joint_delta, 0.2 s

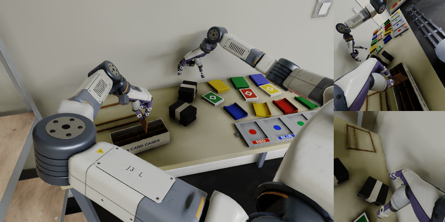R joints 69 35 -42 51 71 -73 -22, 734 -325 121, -4 6 -100, 89 46 -1, 96, tips 15 -12 123, 24 106 124, 7 106 125, -10 40 66, -22 40 59. L joints 101 25 -107 69 137 -63 -71, 610 54 147, 7 1 -100, 20 98 2, 0, tips 16 -41 124, 16 -54 125, 7 -45 63, -10 -43 56, -22 -42 50. Torso joints 683. Base. Camera 69 378 671, 60 -49 -63, -65 -76 -3

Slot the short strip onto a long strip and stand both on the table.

R480490494492489540445500t500500500i500500499m500500500r500500500l500500500 L467478510421511446456500t501489496i502511495m500500501r500500500l500500500 B500500500
